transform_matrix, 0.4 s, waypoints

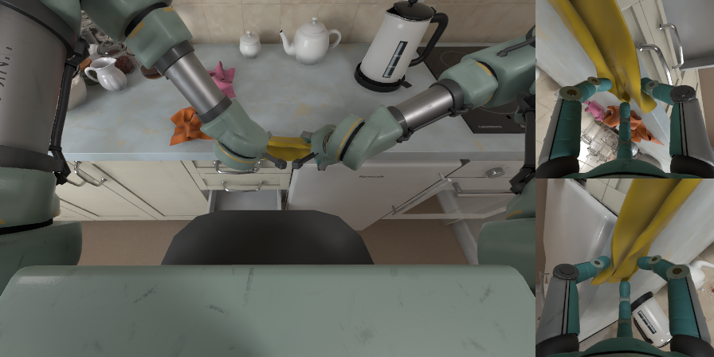R 457 -147 937, 62 0 -79, 79 0 62, 44, tips 0 -32 147, 25 15 147, -24 14 147. L 457 44 937, 61 0 -79, -79 0 -61, 43, tips 0 31 147, 26 -15 147, -23 -13 147. Base. Head 0 60. Camera 93 -1 1384, 50 0 -87, 0 -100 0
right matrix: -0.003 0.788 0.615 0.457 1.000 0.002 0.002 -0.147 0.001 0.615 -0.788 0.937; gripper: 0.044; thumb: 0.000 -0.032 0.147; index: 0.025 0.015 0.147; middle: -0.024 0.014 0.147
left matrix: 0.001 -0.791 0.611 0.457 -1.000 0.000 0.002 0.044 -0.002 -0.611 -0.791 0.937; gripper: 0.043; thumb: 0.000 0.031 0.147; index: 0.026 -0.015 0.147; middle: -0.023 -0.013 0.147
base: 0.000 0.000 0.000
head: -0.002 1.046

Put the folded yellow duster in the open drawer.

right matrix: -0.003 0.788 0.615 0.451 1.000 0.002 0.002 -0.147 0.001 0.615 -0.788 0.933; gripper: 0.026; thumb: 0.000 -0.022 0.147; index: 0.018 0.010 0.147; middle: -0.017 0.010 0.147
left matrix: 0.001 -0.791 0.612 0.452 -1.000 0.001 0.002 0.044 -0.002 -0.612 -0.791 0.932; gripper: 0.028; thumb: 0.000 0.023 0.147; index: 0.018 -0.011 0.147; middle: -0.017 -0.010 0.147
